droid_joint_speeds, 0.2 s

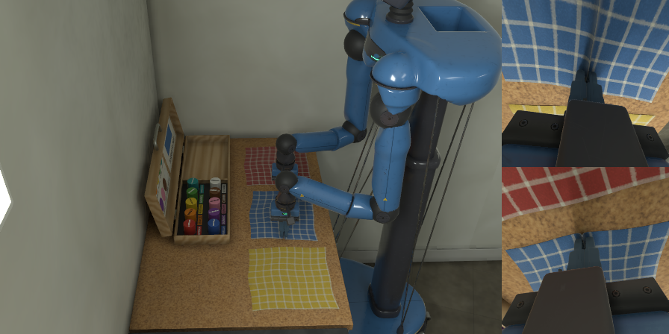R joints -29 -10 115 0 -105 124, 333 -76 834, 0 0 -100, -100 8 0, 3. L joints -15 -12 116 0 -105 -79, 349 141 834, 0 0 -100, -100 7 0, 5. Torso joints 711. Base. Camera 513 1513 2154, -3 -80 -60, -100 3 1

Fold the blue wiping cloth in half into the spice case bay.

[0.00, 0.00, 0.00, 0.00, 0.00, 0.00, 1.00, 0.00, 0.00, 0.00, 0.00, 0.00, 0.00, 1.00, 0.000, 0.000, 0.000, 0.00]
